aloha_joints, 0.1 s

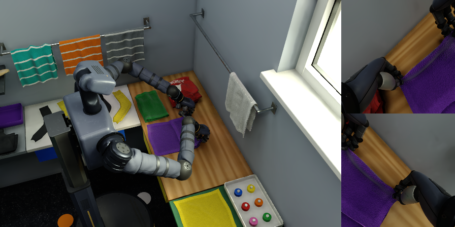R joints 55 16 -73 80 26 -71 61, 607 -18 853, -4 0 -100, 100 6 -4, 1, tips 16 36 125, 22 52 126, 4 52 128, -13 48 122, -28 49 109. L joints 77 37 -106 80 56 -37 46, 634 178 851, -4 1 -100, -95 30 4, 0, tips 15 -37 126, 21 -53 126, 4 -51 127, -12 -47 122, -28 -49 109. Torso joints 748. Base. Camera -100 -1083 2397, 30 62 -73, 90 -44 -1
[1.348, 0.650, -1.846, 1.402, 0.981, -0.649, 0.810, 0.00, 0.015, -0.037, 0.126, 0.021, -0.053, 0.126, 0.004, -0.051, 0.127, -0.012, -0.047, 0.122, -0.028, -0.049, 0.109, 0.959, 0.274, -1.275, 1.389, 0.458, -1.234, 1.059, 0.01, 0.016, 0.036, 0.125, 0.022, 0.052, 0.126, 0.004, 0.052, 0.128, -0.013, 0.048, 0.122, -0.028, 0.049, 0.109, 0.748, 0.000, 0.000, 0.000]

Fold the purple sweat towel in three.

[1.345, 0.734, -1.816, 1.545, 0.825, -0.667, 0.932, 0.00, 0.021, -0.081, 0.101, 0.019, -0.029, 0.114, 0.005, -0.036, 0.119, -0.012, -0.048, 0.122, -0.028, -0.049, 0.109, 0.946, 0.314, -1.277, 1.521, 0.390, -1.282, 1.123, 0.00, 0.021, 0.080, 0.101, 0.018, 0.026, 0.113, 0.005, 0.036, 0.118, -0.012, 0.047, 0.122, -0.028, 0.049, 0.109, 0.748, 0.000, 0.000, 0.000]
